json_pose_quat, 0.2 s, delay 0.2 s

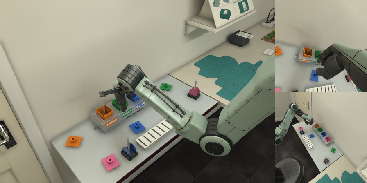R 606 116 200, 3 -2 -100, 85 -52 3, 18, tips 19 38 148, 31 75 150, 8 75 149, -13 48 79. Base. Camera 34 570 843, 57 -54 -62, -71 -70 -4
{"arm": {"position": [0.606, 0.116, 0.200], "rotation": [0.013, 0.873, 0.488, 0.007], "gripper": 0.018, "thumb": [0.019, 0.038, 0.148], "index": [0.031, 0.075, 0.150], "middle": [0.008, 0.075, 0.149], "ring": [-0.013, 0.048, 0.079]}, "base": [0.000, 0.000, 0.000]}

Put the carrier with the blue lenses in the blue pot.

{"arm": {"position": [0.526, 0.170, 0.153], "rotation": [0.001, 0.868, 0.497, 0.001], "gripper": 0.019, "thumb": [0.020, 0.038, 0.148], "ring": [-0.013, 0.049, 0.079]}}
